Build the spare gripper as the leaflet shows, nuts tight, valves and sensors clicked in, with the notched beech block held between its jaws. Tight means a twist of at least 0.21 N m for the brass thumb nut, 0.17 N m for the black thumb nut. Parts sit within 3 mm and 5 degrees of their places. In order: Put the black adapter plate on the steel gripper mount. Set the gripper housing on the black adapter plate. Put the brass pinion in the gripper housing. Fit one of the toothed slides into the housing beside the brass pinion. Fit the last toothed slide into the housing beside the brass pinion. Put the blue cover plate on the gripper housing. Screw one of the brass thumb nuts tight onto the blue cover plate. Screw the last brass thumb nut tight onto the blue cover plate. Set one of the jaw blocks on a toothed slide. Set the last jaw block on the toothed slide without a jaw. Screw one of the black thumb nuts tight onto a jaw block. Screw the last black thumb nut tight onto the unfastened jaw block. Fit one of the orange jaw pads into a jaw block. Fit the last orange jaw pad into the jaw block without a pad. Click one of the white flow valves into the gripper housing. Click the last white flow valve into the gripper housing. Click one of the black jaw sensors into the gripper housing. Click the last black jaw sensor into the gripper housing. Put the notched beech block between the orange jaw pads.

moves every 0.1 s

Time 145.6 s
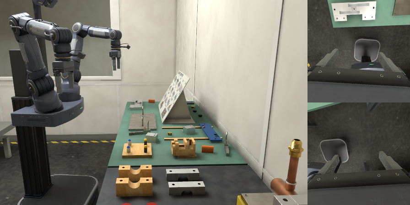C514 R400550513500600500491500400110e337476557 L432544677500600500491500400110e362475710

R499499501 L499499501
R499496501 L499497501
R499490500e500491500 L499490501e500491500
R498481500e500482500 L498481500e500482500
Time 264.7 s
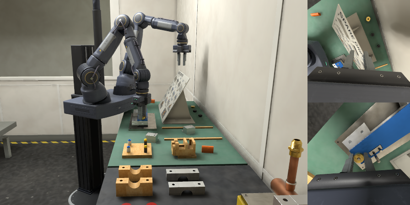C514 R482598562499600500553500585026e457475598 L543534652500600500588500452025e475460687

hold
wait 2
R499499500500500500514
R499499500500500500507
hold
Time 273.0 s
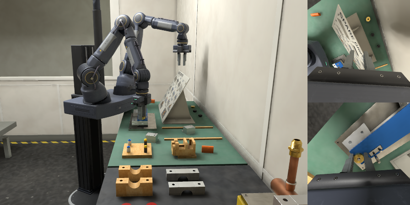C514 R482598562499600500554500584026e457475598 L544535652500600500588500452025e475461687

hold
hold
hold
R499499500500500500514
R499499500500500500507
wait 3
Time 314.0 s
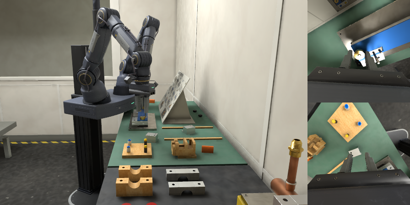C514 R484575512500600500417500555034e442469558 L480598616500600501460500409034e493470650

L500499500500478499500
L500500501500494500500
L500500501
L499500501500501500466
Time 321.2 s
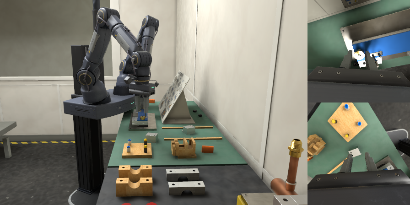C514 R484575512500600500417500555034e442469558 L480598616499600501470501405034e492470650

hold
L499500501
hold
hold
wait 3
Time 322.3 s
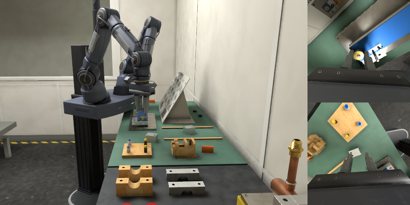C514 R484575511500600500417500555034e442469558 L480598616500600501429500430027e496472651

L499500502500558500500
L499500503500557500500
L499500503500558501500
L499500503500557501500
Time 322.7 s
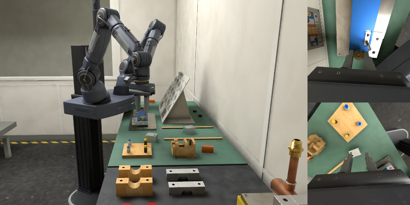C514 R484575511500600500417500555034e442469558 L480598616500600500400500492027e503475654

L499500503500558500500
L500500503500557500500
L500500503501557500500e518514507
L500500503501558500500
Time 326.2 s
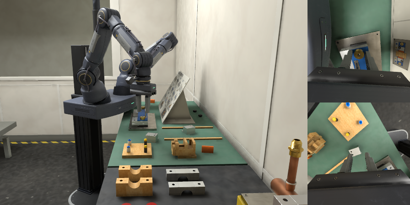C514 R485575512500600500415500553034e442470558 L480597616500600500596500474035e523494664

R535510521500483500500 L507467509500490500500
R544513527500478500500 L513465516500481500500
R551514530500475500500 L520467525500472500500
R554515531500474499540 L524470530500465500500e466473558
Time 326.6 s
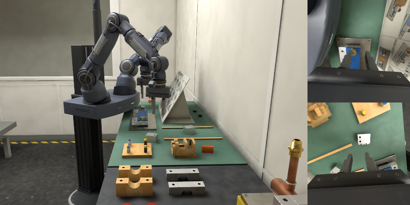C514 R503580522499600500404499527034e452475560 L485583622500600500600500497035e514483681

R554515531500473499500 L525473532501462501500e457474554
R555516532500473499500 L526473533501461500500e446472547
R553516531500474499500 L526473532500462500500
R550515528500475499500 L526472532500463500500
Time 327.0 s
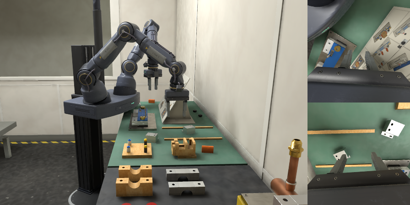C514 R528588536499600500401499485074e465486563 L498571637499600500583501555035e493471701

R544513525500478499500 L527471533501462500500
R535510520500483499500 L526472532501462500500
R526507514500487499500 L525472532501462500500
R517505509500491499500 L525472532500463499500
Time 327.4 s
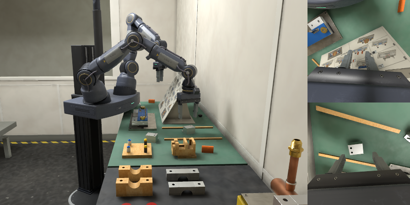C514 R542592544500600500407500463074e475496565 L509559650499600500543500590035e462460697

R508502505500495499500 L525473532500463499500
L525472533501462500500
R500499500 L525473532501463500500
L526472533501462500500
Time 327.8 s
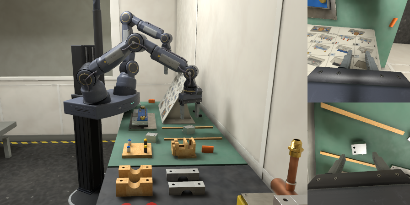C514 R543592544500600500408500460074e476498565 L520548663500600500490500600035e453458690

L526472533500461500500e503498492
L526474531500462500500e509499496
L530479524501463500500
L536485518501463500500
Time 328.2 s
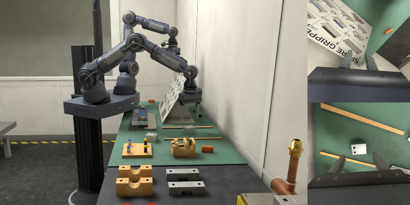C514 R543592544500600500408500460074e476498565 L530539673500600500445500584035e457458689

L541492511500463500500
L545496507500462499500
L547501503500462499500
L547508501500462500500
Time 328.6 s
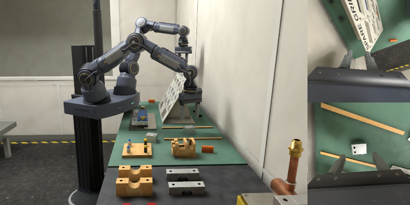C514 R543592545500600500408500460074e476498565 L551538677500600499408500538035e477467707

L538526500501469500500
L528544500501477500500
L515556499500487499500e530523510
L504558500500495499500e521520510
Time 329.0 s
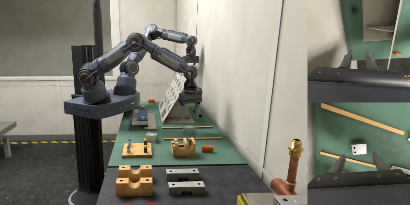C514 R543592544500600500408500460074e476498565 L562556677499600500401499511035e494478713

L498552500e516517509
L497544500
L498531499
L498522499
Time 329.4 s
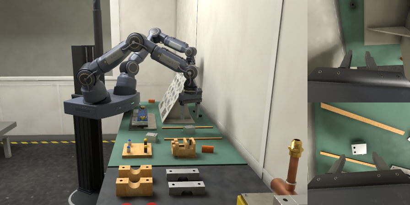C514 R543592545500600500408500460074e476498565 L562573677500600500401500511035e500484716

L499509499
L498503500
L498499500
hold
hold
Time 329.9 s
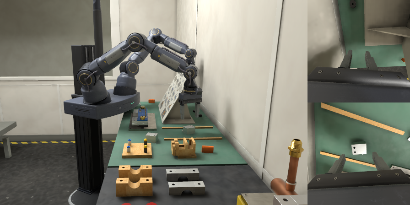C514 R543592544500600500408500460074e476498565 L562575677500600500401500511035e501485716

hold
L498498499
hold
hold
L498499499
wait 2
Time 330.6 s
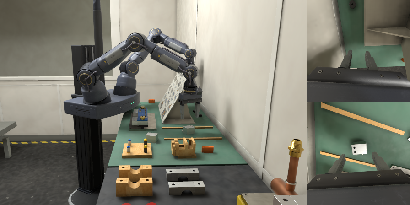C514 R543592545500600500408500460074e476498565 L561574677500600500401500511035e500485716

R498511500
R498523500
R497531500
R498529499500501500500
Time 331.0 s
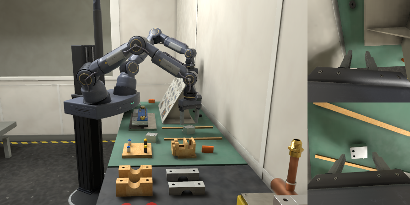C514 R543601545500600500408500460074e478502565 L561574677500600500401500511035e500485716

R498526499
R499519500500500500500
R499510500
hold
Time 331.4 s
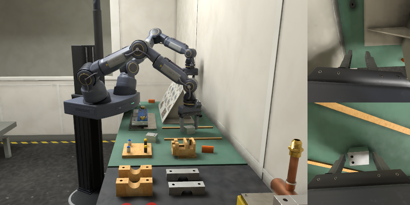C514 R543608545500600500408500461074e480507564 L561574677500600500401500511035e500485716

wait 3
R499499500500500500460
R499499500500500500460
R499499499500500500460
hold
hold
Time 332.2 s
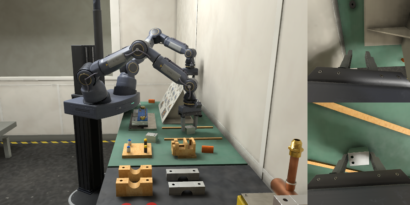C514 R543608544499600500408500461053e480507564 L561574677500600500401500511035e500485716

R498500500500500499460
R498500500500500499490
R498500500500500500490
R499500500500500500490
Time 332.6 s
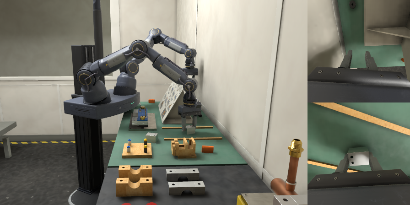C514 R543608544500600500408500461050e480506564 L561574677500600500401500511035e500485716

hold
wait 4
R493492500500495500500
R486483500500488500500
R476476499500478499500
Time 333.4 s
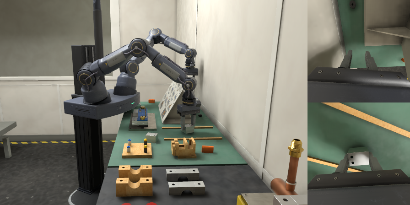C514 R540606545500600500411500454050e478503564 L561575677500600500401500511035e500485716

R466475498500470500500
R460475500500465500500
R459476504500462500500
R462479511500462500500
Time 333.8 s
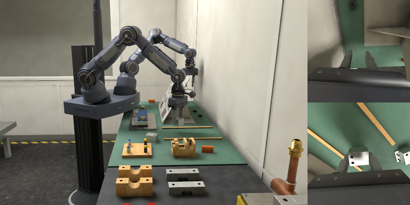C514 R526596545501600500442500419050e466488560 L561574677500600500401500511035e500485716

R464481517500461501500
R467484526500460501500
R470487533500461501500
R472489538500461500500
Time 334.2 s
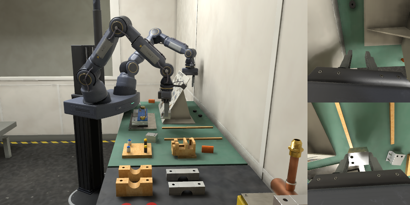C514 R513590555500600500494500400050e455478559 L561574677500600500401500511035e501485716

R473490540500461500500
R473491539500462500500
R473490540500461501500
R472490541500461501500
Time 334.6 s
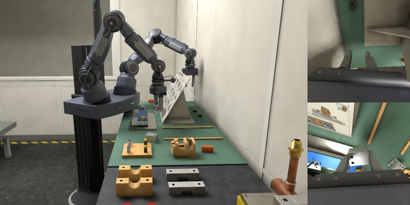C514 R502586571500600499548499412050e448472561 L561574677500600500401500511035e501485716

R472490541501461500500
R473490540501462500500
R473490540500461500500
R474490539500463500500
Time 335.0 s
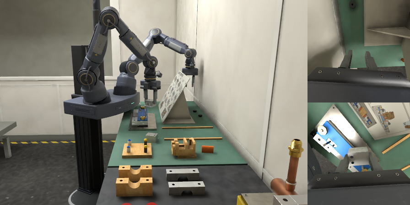C514 R491582588501600500587499451050e442468563 L561574677500600500401500511035e501485716

R474491537500465501500
R477492532500469501500
R481495526500474500500
R487501518501482500500
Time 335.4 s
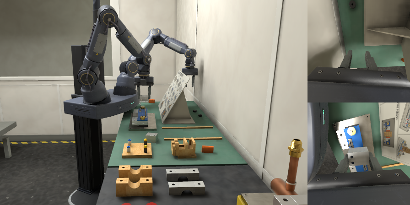C514 R483580600500600499599500490050e440466565 L561574677500600500401500511035e501485716

R492507511501489500500
R496506505
hold
hold
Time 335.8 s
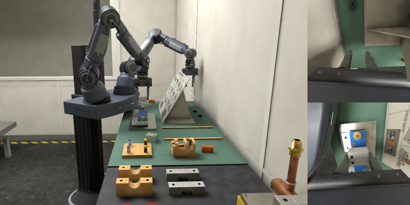C514 R481582604500600500600500504050e441467566 L561574677500600500401500511035e501485716

R499499499500500500500
hold
hold
R498500500
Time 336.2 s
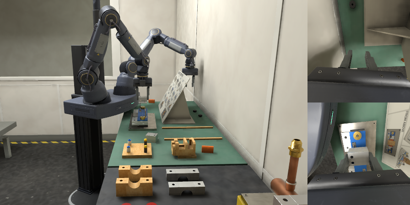C514 R481582604500600500600500504050e442467566 L561574677500600500401500511035e501485716

R498502499
R499504499
R499505499
R499505500
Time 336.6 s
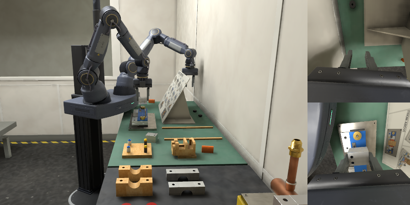C514 R481583604500600500600500504050e443468566 L561574677500600500401500511035e501485716

R498504500
R498504500
R499504499
R499504499
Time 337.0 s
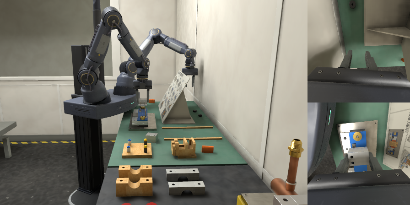C514 R481586604500600500600500504050e444468567 L561574677500600500401500511035e501485716

R499504500
R498505500
R499505500
R499504499
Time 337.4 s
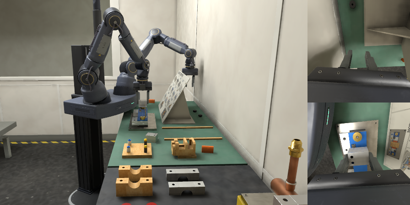C514 R481588604500600500600500504050e446469568 L561574677500600500401500511035e501485716

R499504499
R498504499
R498505500
R499505500
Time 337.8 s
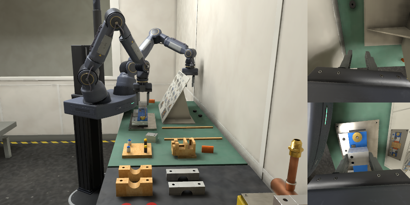C514 R481590604500600500600500504050e448470568 L561574677500600500401500511035e501485716

R499504500
R499504500
R499504500
R499505499
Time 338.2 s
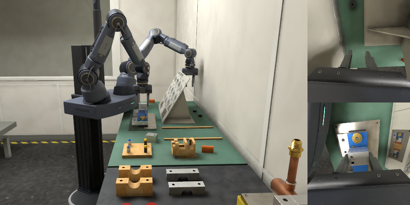C514 R481592604500600500600500504050e450471569 L561574677500600500401500511035e501485716

R499504499
R498504499
R498504500
R499505500
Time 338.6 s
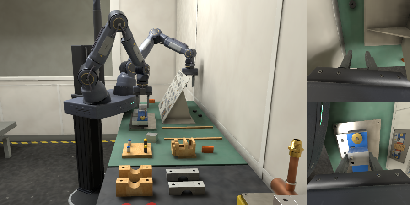C514 R481594604500600500600500504050e451472570 L561574677500600500401500511035e501485716

R499504500
R499502500
hold
hold
R499499500
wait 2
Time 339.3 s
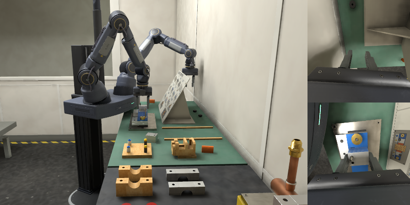C514 R481596604500600500600500504050e452472571 L561575677500600500401500511035e501485716

hold
R499500499500500500514
R499500499500500500512
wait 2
R498499500
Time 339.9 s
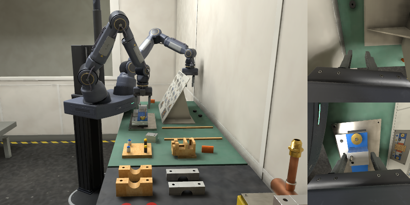C514 R481596604500600500600500504062e452472571 L561574677500600500401500511035e501485716

R498499500
hold
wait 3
R499488500
R499475497
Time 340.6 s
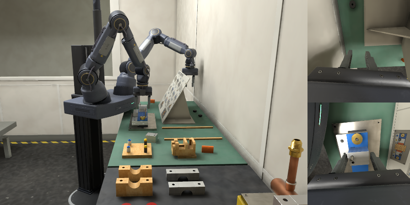C514 R481594604500600500600500504062e451471570 L561575677500600500401500511035e501485716

R501466484500501499500
R504467468500503500500
R507481451500506500500
R509497439500507500500
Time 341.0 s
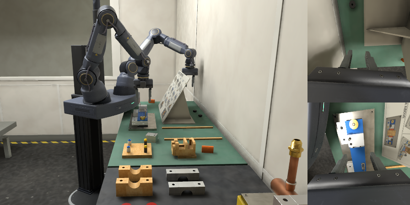C514 R483582593500600500600500499062e439467560 L561574677500600500401500511035e501485716

R510506434500507500500
R510507433500508500500
R510507432500508500500
R510506433500507500500
